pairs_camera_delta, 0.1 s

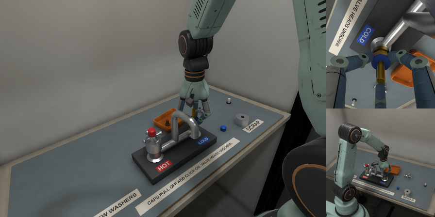R 107 35 596, 8 85 52, -69 -33 65, 27, tips 0 -21 145, 19 11 146, -19 10 146. Base. Camera 456, -8 -86 -51

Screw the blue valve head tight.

position x=-1 y=+0 z=-1 rotation rx=+1.6 ry=+21.6 rz=+13.4 grip=-15 thumb thumb_x=+0 thumb_y=+28 thumb_z=-17 index index_x=-36 index_y=-21 index_z=-30 middle middle_x=+36 middle_y=-20 middle_z=-29 | base forward=+0 left=+0 turn_left=+0.0
